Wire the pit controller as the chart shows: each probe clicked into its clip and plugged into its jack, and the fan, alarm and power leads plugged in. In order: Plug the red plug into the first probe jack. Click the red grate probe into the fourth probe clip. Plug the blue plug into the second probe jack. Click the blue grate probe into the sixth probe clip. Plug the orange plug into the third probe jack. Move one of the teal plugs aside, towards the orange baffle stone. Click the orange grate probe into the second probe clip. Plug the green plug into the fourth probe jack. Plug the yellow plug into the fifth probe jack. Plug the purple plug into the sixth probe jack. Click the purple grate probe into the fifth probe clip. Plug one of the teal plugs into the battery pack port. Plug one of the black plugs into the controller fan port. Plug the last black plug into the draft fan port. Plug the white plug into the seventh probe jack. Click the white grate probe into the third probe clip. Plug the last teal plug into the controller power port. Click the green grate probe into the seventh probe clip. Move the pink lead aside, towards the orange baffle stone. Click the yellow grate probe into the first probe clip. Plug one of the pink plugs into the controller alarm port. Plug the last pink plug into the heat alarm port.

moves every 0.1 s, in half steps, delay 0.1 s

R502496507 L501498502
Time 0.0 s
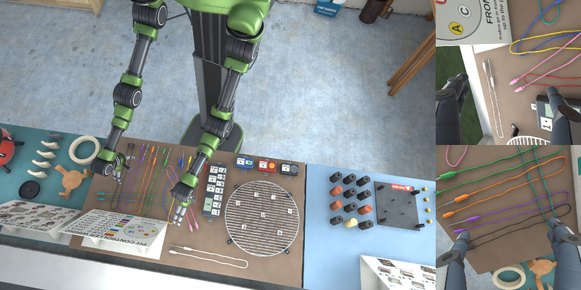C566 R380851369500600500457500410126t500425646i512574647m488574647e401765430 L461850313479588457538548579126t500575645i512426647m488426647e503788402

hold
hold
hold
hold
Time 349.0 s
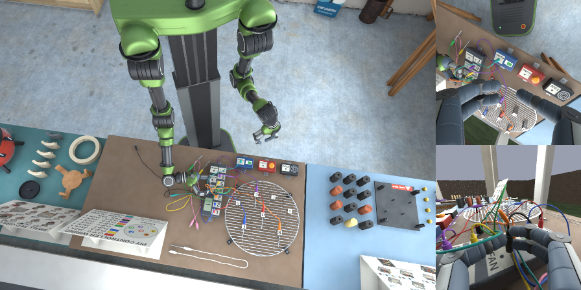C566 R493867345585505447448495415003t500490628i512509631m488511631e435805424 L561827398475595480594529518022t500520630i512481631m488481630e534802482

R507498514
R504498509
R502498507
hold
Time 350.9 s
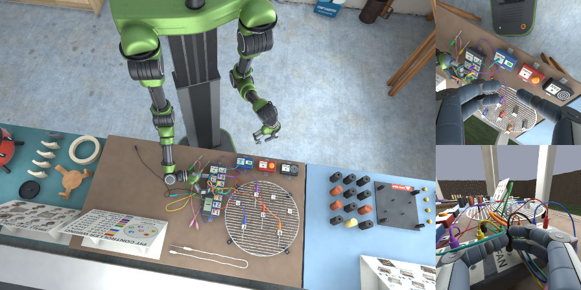C566 R495869348585505447448495415001t500492627i512509631m488511631e435805425 L561827398475595480594529518022t500520630i512481631m488481630e534802482

hold
R500504502499500498500
R500506502499500496500
R499510504
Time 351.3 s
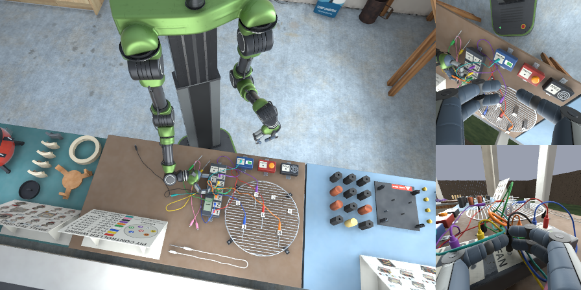C566 R495869348585504447448495415001t500492627i512509631m488511631e435805424 L561827398475595480594529518022t500520630i512481631m488481630e534802482

R499512504
R499512504
R499514504
R499514504
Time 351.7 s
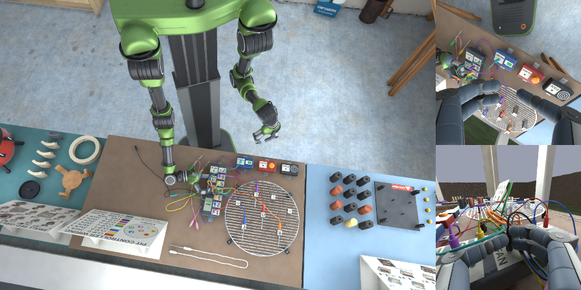C566 R494870348585502447447495415001t500492627i512509631m488511631e435805422 L561827399475595480594529518022t500520630i512481631m488481630e533802482

R499516504
R499518506
R499518506
hold
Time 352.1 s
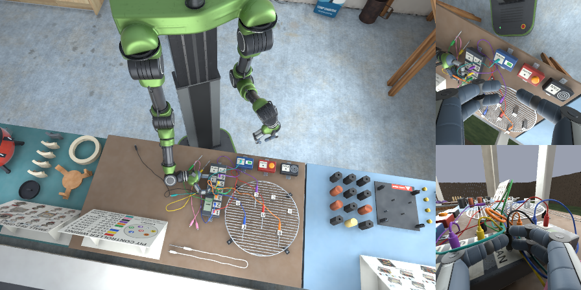C566 R494870348585502447447495415001t500492627i512509631m488511631e435805421 L561827399475595480594529518022t500520630i512481631m488481630e533802482

hold
hold
hold
R500504502t500510494
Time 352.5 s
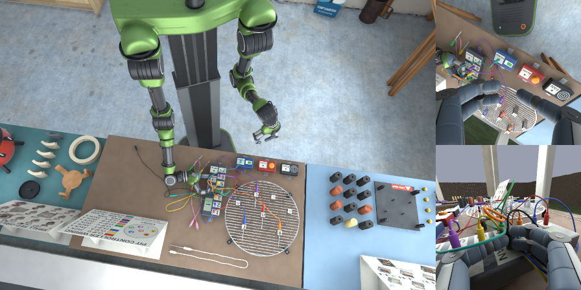C566 R494871348585502447447495415001t500492627i512509631m488511631e436805420 L561827399475595480594529518022t500520630i512481631m488481630e533802482

R500500502500500500500t500505497i500494495m500494496
Rt500496501i500503498m500502498
R500498502t500489502i500509499m500507499
Rt500487503i500510500m500508500
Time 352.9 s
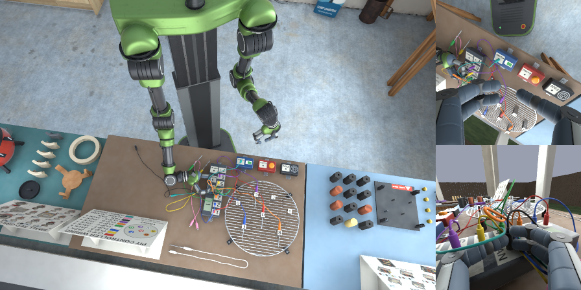C566 R494871348585502447448495415003t500491627i512510630m488512630e435805421 L561827398475595480594529518022t500520630i512481631m488481630e534802482

Rt500489503i500510501m500508501
Rt500495501i500504500m500507501
Rt500499500i500501500
Rm500504500
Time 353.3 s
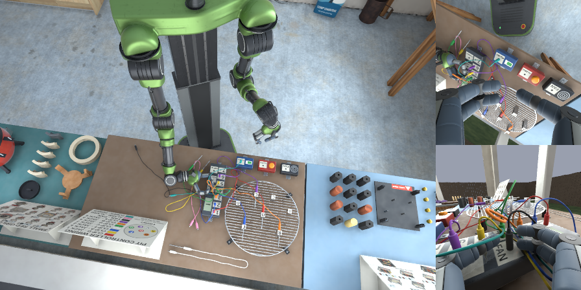C566 R494871348585502447448495415024t500479630i512520631m488520631e435805421 L561827398475595480594529518022t500520630i512481631m488481630e534802482

R495500503t500501500
R480496513m500501500
R460486527i500499500m500499500
R448454534t500503498i500497499m500497499
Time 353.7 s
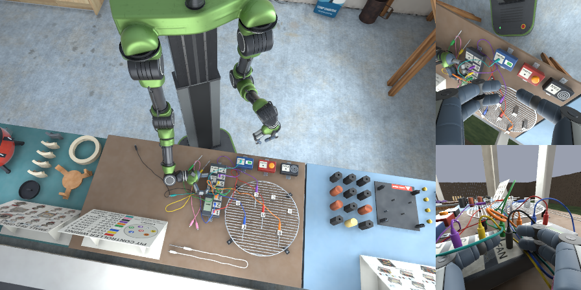C566 R493871349585502447448495415024t500480629i512520631m488522630e435805421 L561827398475595480594529518022t500520630i512481631m488481630e534802482

R440426534500502502500t500501500i500499500m500497500
R417432518506508510500t500499500i500501500
R393458499513514522500
R370490483519520530500i500501500
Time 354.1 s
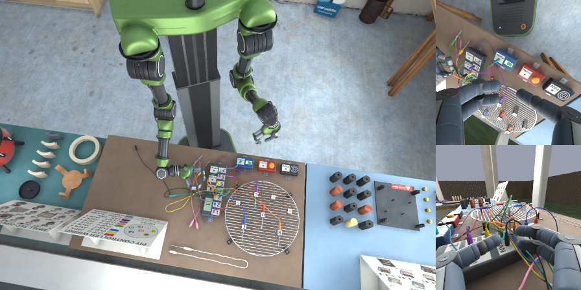C566 R482862353584506446446495416021t500480629i512519630m488519630e436805435 L561827399475595480594529518022t500520630i512481631m488481630e533802482

R360510474522524535500
R354520473525526538500
R350522472527524540500
R350522474530524543500
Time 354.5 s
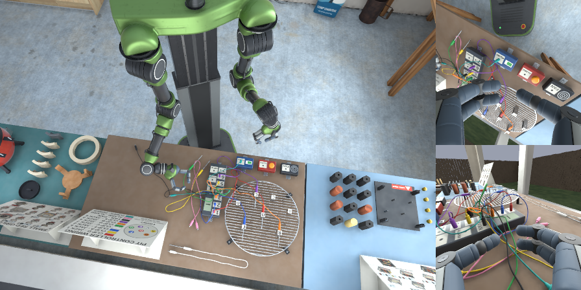C566 R459863349574528438437493422023t500479629i512519630m488519630e440805438 L561827398475595480594529518022t500520630i512481631m488481630e533802482

R349522478532524543500
R352522481532524543500
R360520483531522541500
R386514485526518536500
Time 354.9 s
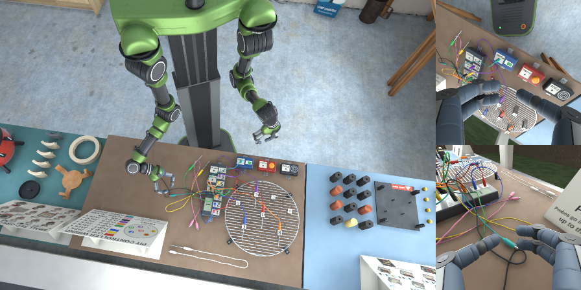C566 R435867345556554437430490429023t500479629i512519630m488519630e440805434 L561827398475595480594529518022t500520630i512481631m488481630e534802482

R416510489520512526500
R450506493512508518500
hold
hold
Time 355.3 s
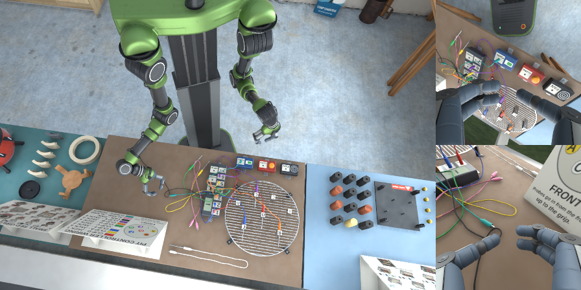C566 R422869343543567440427487433023t500479629i512519630m488519630e437805429 L560827398475595480594529518022t500520630i512481631m488481630e534802482

hold
hold
R500498502 L500498502
R500490502e500490500 L500490502e500490500
R500478502e500478500 L500478502e500478500
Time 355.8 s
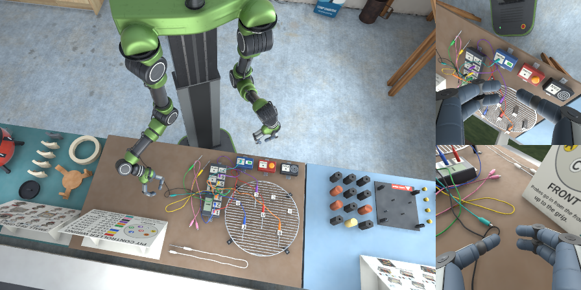C566 R421870343542568440427486433023t500479629i512519630m488519630e437805429 L561827398475595480594529518022t500520630i512481631m488481630e534802482

R500468502e498468500 L500470502e500468500
R501472502e498472500 L501472502e500472500
hold
hold
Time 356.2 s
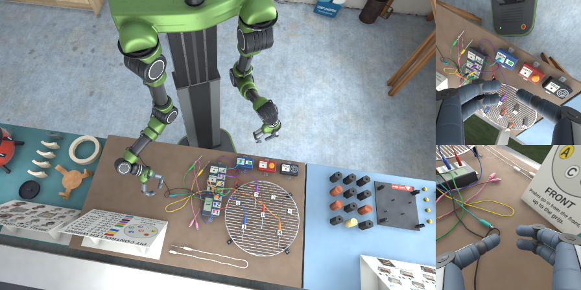C566 R421866343542568440427486433023t500479629i512519630m488519630e437801429 L560824398475595480594529518022t500520630i512481631m488481630e534798482

hold
hold
B499502499
B494508496
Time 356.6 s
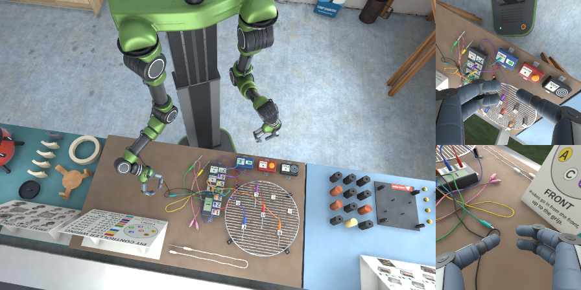C566 R421865343542568440427486433023t500479629i512519630m488519630e437801429 L561822398475595480594529518022t500520630i512481631m488481630e533798482

B486517492
B478527489
R506492510498500500500 B472536485
R506492510 B466543482
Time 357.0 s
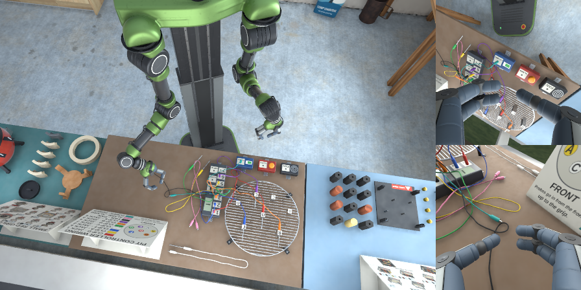C566 R424866353541568439425487435023t500479629i512519630m488519630e441801438 L564822405475595481595528516022t500520630i512481631m488481630e539797489

B463548479
B461551478
B461551478
B462549479
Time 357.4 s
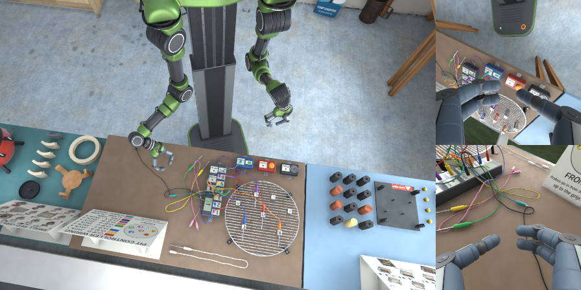C566 R434865380537567436421487440023t500479629i512519630m488519630e455801461 L577822422473595482595529509022t500520630i512481631m488481630e555798506

B465546480
B469541482
B474533486
L497500497 B480525490
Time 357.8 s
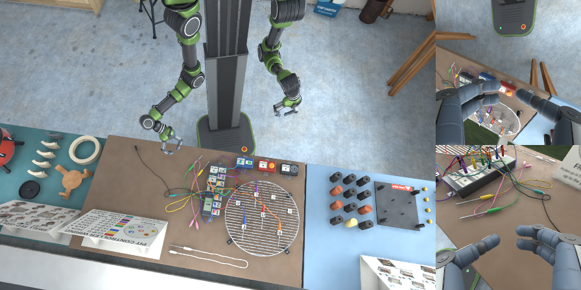C566 R443864402533567434418486445023t500479629i512519630m488519630e469801482 L589822436472595484596529504022t500520630i512481631m488481630e573798521

B487515493
B495506497
hold
hold
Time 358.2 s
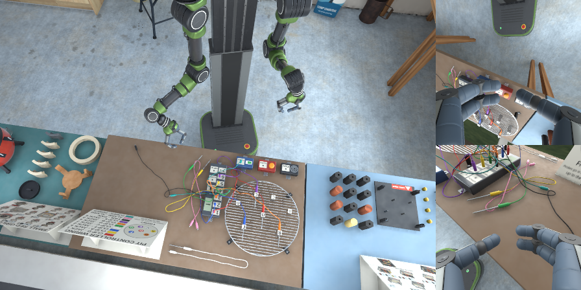C566 R447864409532567433417486446023t500479629i512519630m488519630e475801491 L593822441472595484596529502022t500520630i512481631m488481630e580798527

hold
hold
hold
hold
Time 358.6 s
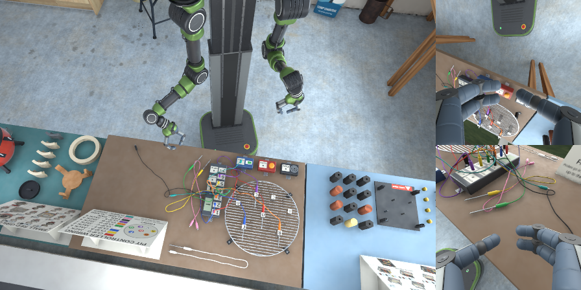C566 R446865407532568434417487446023t500479629i512519630m488519630e475801490 L592822439472595484596529502022t500520630i512481631m488481630e579798527

hold
hold
R494502500502500500500
R473504501507504504500
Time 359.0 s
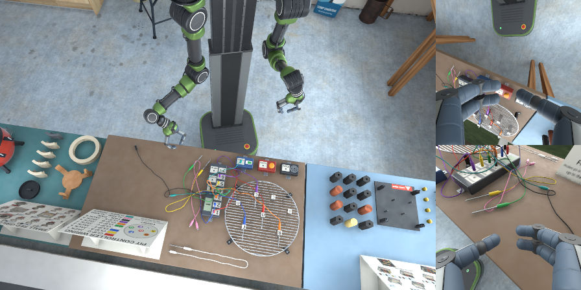C566 R446865408532568434417487446023t500479629i512519630m488519630e475801490 L592822440472595484596529502022t500520630i512481631m488481630e579798527

R445508504516508510500
R403514506526514519500
R366518507537520526500
R343522507546524528500
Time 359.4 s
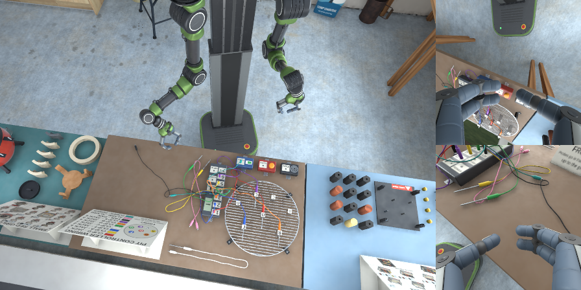C566 R436867408525575439415486449023t500479629i512519630m488519630e472801488 L592822440472595484596529502022t500520630i512481631m488481630e579798527

R333522509550524529500
R330522510555526528500
R330518512557526529500
R334514513557526529500
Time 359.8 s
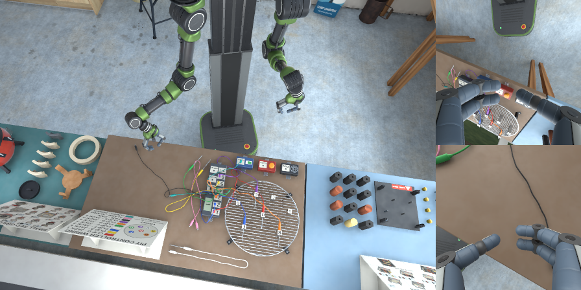C566 R409871410505592460411486457023t500479629i512519630m488519630e459799478 L592822440472595484596529502022t500520630i512481631m488481630e579798527

R344510514555524528500
R375506513544518524500
R409502510532512519500
R449498507520506511500
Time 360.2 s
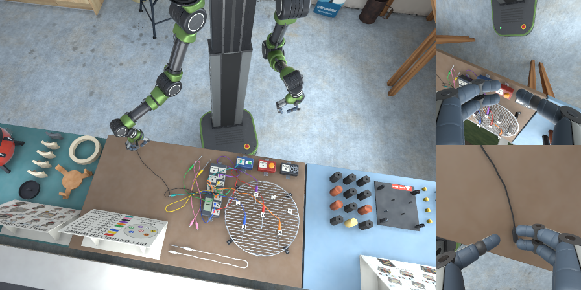C566 R384874412488598487408484464023t500479629i512519630m488519630e442792464 L592822440472595484596529502022t500520630i512481631m488481630e579798527

hold
hold
hold
R501498502
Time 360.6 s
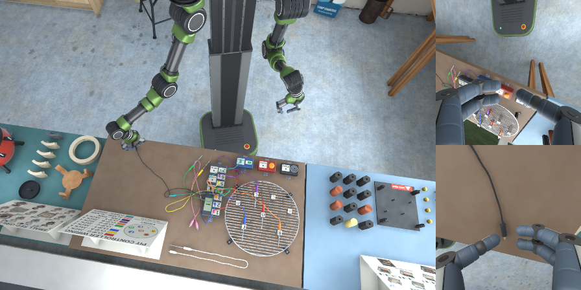C566 R379874412484599494408483464023t500479629i512519630m488519630e437788460 L592822440472595484596529502022t500520630i512481631m488481630e579798527

hold
hold
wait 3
R503504505
R505512505
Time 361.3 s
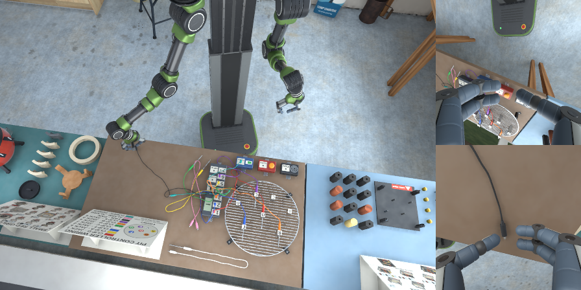C566 R379874412484599494408483464023t500479629i512519630m488519630e437788460 L592822440472595484596529502022t500520630i512481631m488481630e579798527

R505524505500498500500
R505532505500496500500
R505536505
R503538505
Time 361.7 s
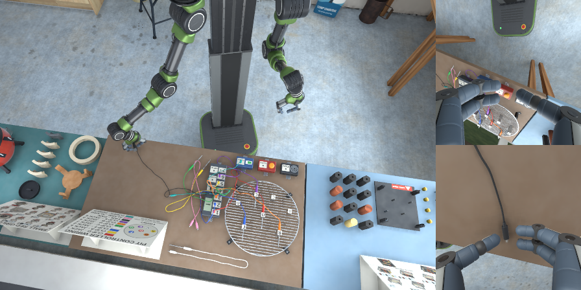C566 R380877413484599494408483464023t500479629i512519630m488519630e436788460 L592822440472595484596529502022t500520630i512481631m488481630e579798527

R503536505
R503530505
R503526503
R505522503
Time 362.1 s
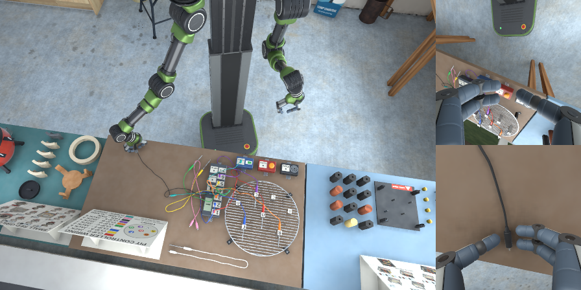C566 R380884413484599494409483463023t500479629i512519630m488519630e434786458 L592822440472595484596529502022t500520630i512481631m488481630e579798527

R505516503
Rt500499502
hold
Rt500497504
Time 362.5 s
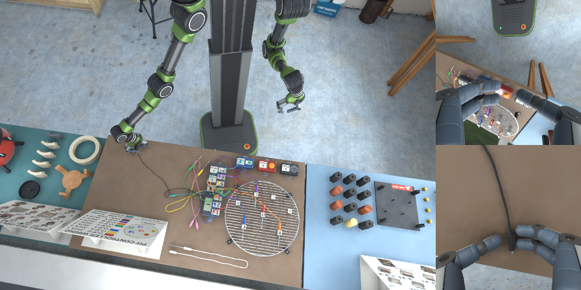C566 R381885414484599494409483463019t500483627i512519630m488519630e432785457 L593822440472595484596529502022t500520630i512481631m488481630e579797527

Rt500496504
Rt500495505
R500510502t500501503i500495500m500495500
R500514502
R500516502t500502502
Rt500501503i500495500m500495500
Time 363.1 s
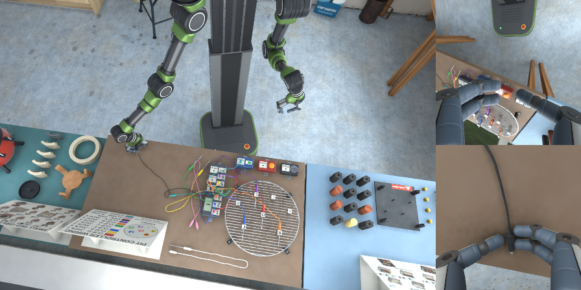C566 R381886414485599494409483463013t500486626i512516630m488515630e432785457 L593822440472595484596529502022t500520630i512481631m488481630e579798527

Rt500501503i500495500m500495500
Rt500500504i500495500m500495500
Rt500495504i500495500m500501500
Rt500498503i500499499m500498499
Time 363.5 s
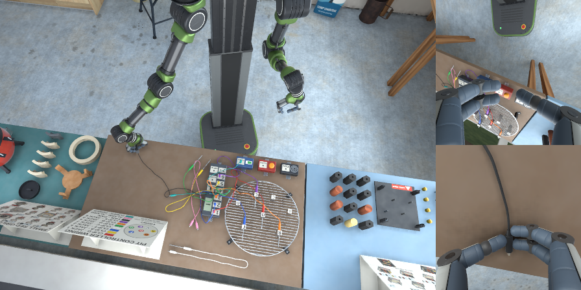C566 R381886414484599494409483463006t500489626i512511631m488512631e432784456 L593822440472595484596529502022t500520630i512481631m488481630e579798527

Rt500503500i500495497m500494497
Rt500508497i500493495m500490495
Rt500508496i500491494m500490494
Ri500491495m500490495
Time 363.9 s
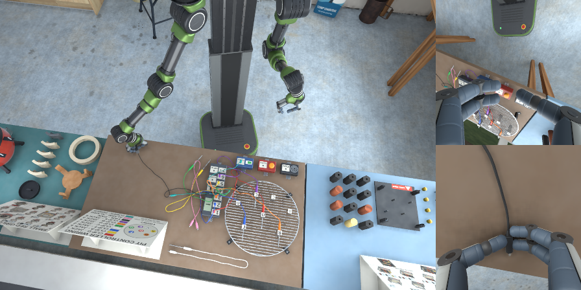C566 R381886414484599494409483463004t500490625i512510629m488512630e432785456 L593822440472595484596529502022t500520630i512481631m488481630e579798527

hold
hold
R501482502t500507498
R504454501500498502500
R510422494500486515500
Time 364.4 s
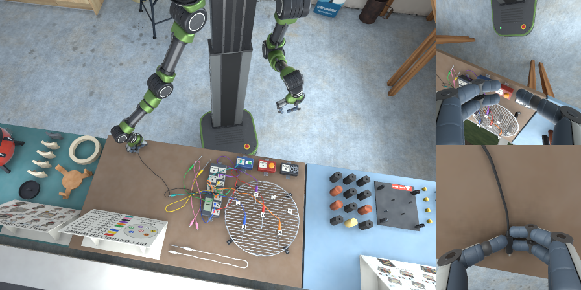C566 R381886414484598494409483463003t500490625i512510629m488511630e432785457 L592822440472595484596529502022t500520630i512481631m488481630e579798527

R520398487503472530500
R533384484503460544500t500509496i500492496m500490495
R544374482504452555500
R552366484505450559500
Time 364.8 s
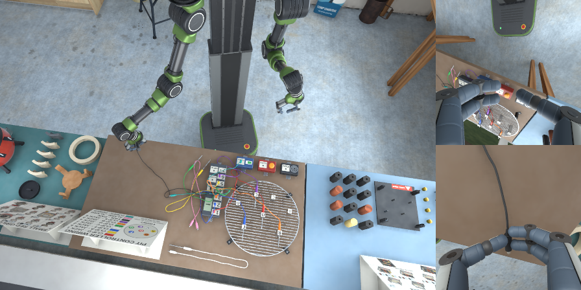C566 R382875412476597492415475455002t500490626i512509629m488510630e445793464 L592822440472595484596528502022t500520630i512481631m488481630e579798527

R555358485505448561500
R559350488506450564500
R563344489506450564500
R563340489507454562500
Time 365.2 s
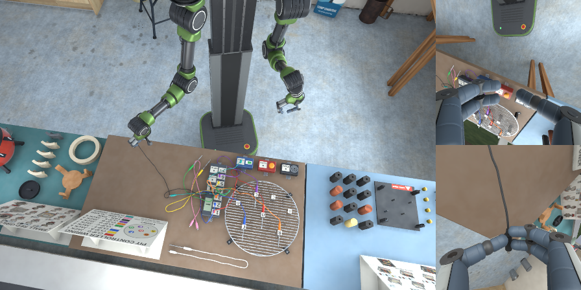C566 R390851408447583482447451431002t500491626i512509630m488510630e463799475 L592822440472595484596529502022t500520630i512481631m488481630e579798527

R564338492505456559500
R564336492505458559500t500509495i500491495m500489495
R564338494504460557500
R568340493504462555500
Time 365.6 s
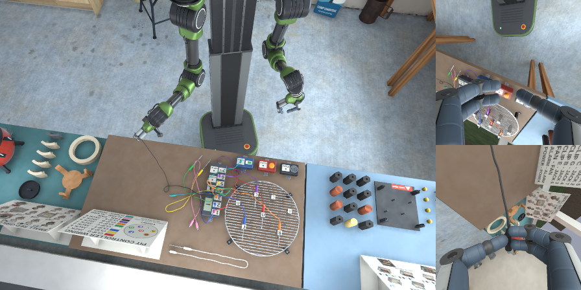C566 R398828406430565470479442421002t500491626i512509630m488510630e472801486 L592822440472595484596529502022t500520630i512481631m488481630e579798527

R575346490503460552500
R595364485506450549500
R617388478509438544500
R635410473514428541500
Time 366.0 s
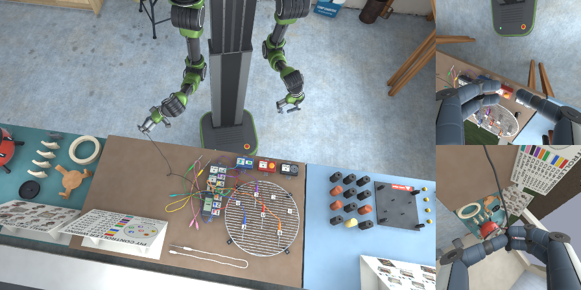C566 R409803404423544455514443419001t500490627i512508630m488510631e475801494 L592822440472595484596529502022t500520630i512481631m488481630e579798527

R646426469517422537500
R653438469519420538500
R655442468521418540500
R657446468518420542500
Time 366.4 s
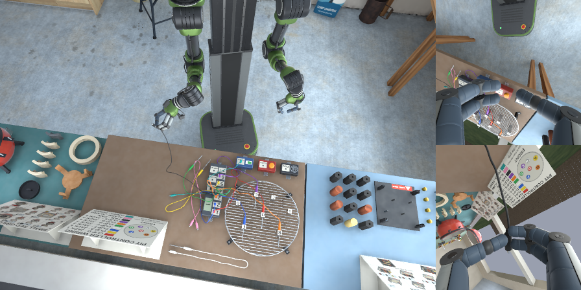C566 R434787398440533427561459432001t500490627i512508630m488510631e472799504 L592822440472595484596529502022t500520630i512481631m488481630e579798527

R657446468515420545500
R658446470513424547500
R658446470510426550500
R660448473507430553500
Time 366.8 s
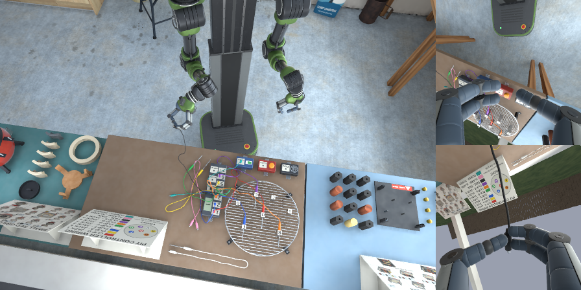C566 R460778393468530410591483462001t500490627i512508630m488510631e466798508 L592822440472595484596529502022t500520630i512481631m488481630e579798527

R662450473504432555500
R665462476503436559500
R667478479502440563500
R669498484503444569500
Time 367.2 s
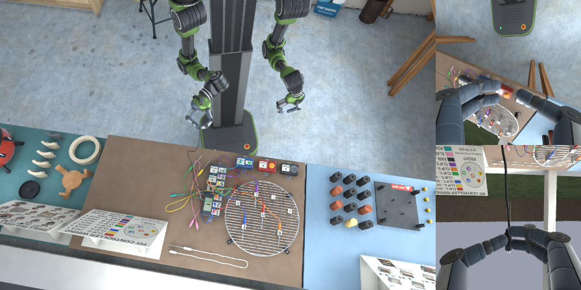C566 R486771388495528404599513498001t500490627i512508630m488510631e463799503 L592822440472595484596529502022t500520630i512481631m488481630e579798527

R669514486502448571500
R670526488501452575500
R670532490499454576500
R671534492497458578500
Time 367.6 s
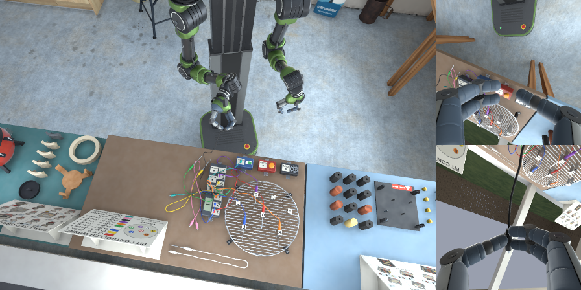C566 R513772385511531405584549525001t500490627i512508630m488510631e466800496 L592822440472595484596529502022t500520630i512481631m488481630e579798527

R671536492494460579500
R671536492490464578500
R671536494488466579500
R668534496486468579500
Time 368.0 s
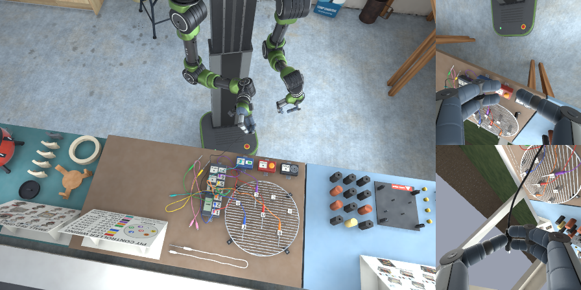C566 R541778384516534408549579538001t500490627i512508630m488510631e473801489 L592822440472595484596529502022t500520630i512481631m488481630e579798527

R662532496486470577500
R635526497488476563500m500489493
R601520499490482547500
R562512501493488529500
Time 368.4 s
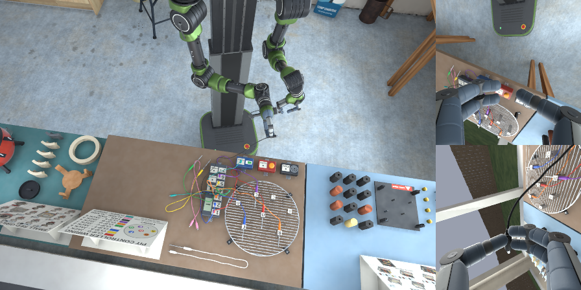C566 R566783383516534407506593536001t500490627i512508630m488510631e485800482 L593822440472595484596529502022t500520630i512481631m488481630e579798527

hold
hold
hold
hold
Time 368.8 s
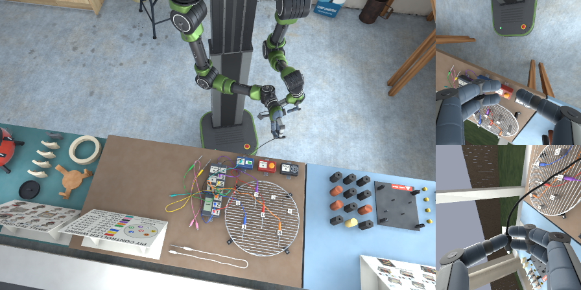C566 R574785383516533407493594532001t500490627i512508630m488510631e489799480 L593822440472595484596529502022t500520630i512481631m488481630e579798527

hold
hold
hold
R497498503
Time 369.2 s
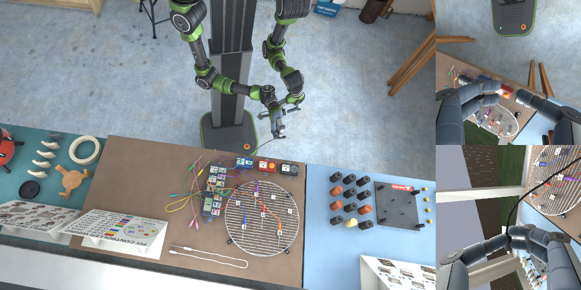C566 R574785383517533407492594532001t500490627i512508630m488510631e489799480 L593822440472595484596529502022t500520630i512481631m488481630e579798527

R495498503
hold
hold
hold
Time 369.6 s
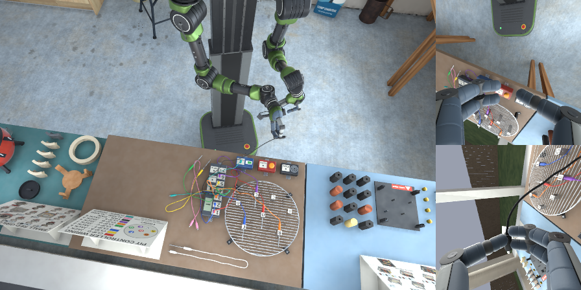C566 R574785383517533407492594533001t500490627i512508630m488510631e489799481 L593822440472595484596529502022t500520630i512481631m488481630e579798527

hold
R497522505501498511500
R496550507503496521500
R493588513506494533500
R488616515508496539500
